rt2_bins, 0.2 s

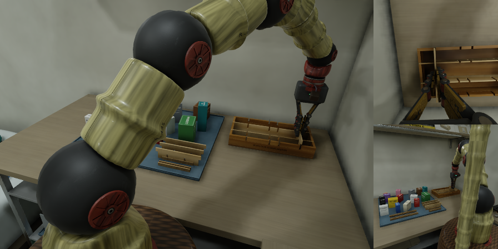R 594 -511 69, -1 0 -100, 19 98 0, 3. Base. Camera -209 -159 515, 87 7 -49, 9 -100 1

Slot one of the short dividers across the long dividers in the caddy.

0 128 128 121 128 128 128 255 128 128 128
